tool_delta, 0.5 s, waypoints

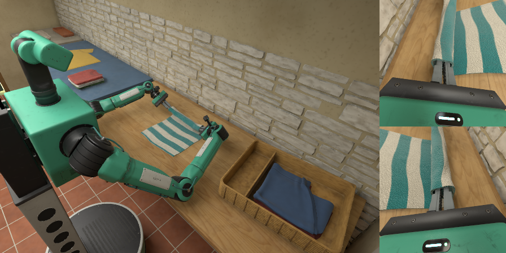R 103 851 1058, -41 50 76, 65 -43 63, 6. L -97 846 1264, 75 51 -42, -65 43 -63, 5. Base. Camera 915, 2 62 79, 100 -4 0

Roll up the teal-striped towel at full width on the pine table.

R496500501499498500501 L496499502500499500495 B500500500
